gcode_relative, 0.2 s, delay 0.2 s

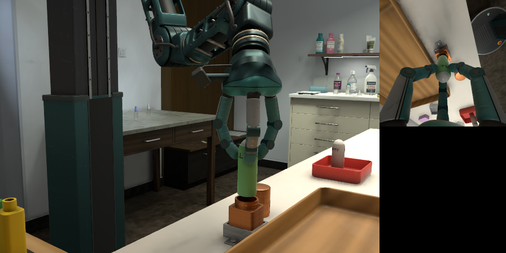R 457 -318 144, 0 0 -100, -35 94 0, 26, tips 0 -21 152, 19 11 152, -18 10 152. Base. Camera 610 -915 274, -39 91 -15, 92 40 1

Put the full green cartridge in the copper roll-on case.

G91 G1 X0.0 Y0.6 Z-4.2 A0.0 B0.0 C5.2 S10.5
M100 (middle) 1.0 0.0 0.0
